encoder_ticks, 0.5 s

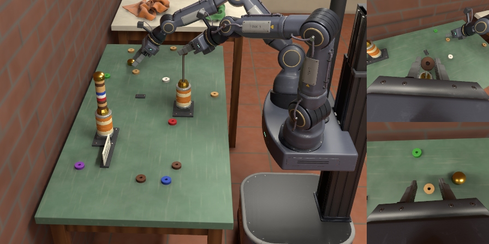R joints 11 43 8 71 -30 26 3, 721 -288 822, 66 5 -75, 8 -100 0, 51. L joints -51 8 -18 108 -37 22 27, 495 11 1019, 73 -39 -56, -47 -88 0, 31. Torso joints 342. Base. Camera 429 1582 1760, 4 -83 -56, -100 -4 0
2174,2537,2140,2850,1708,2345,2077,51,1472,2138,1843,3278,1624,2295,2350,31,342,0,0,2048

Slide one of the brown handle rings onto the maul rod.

2174,2537,2140,2851,1708,2344,2077,51,1490,2150,1862,3257,1678,2340,2300,0,342,0,0,2048
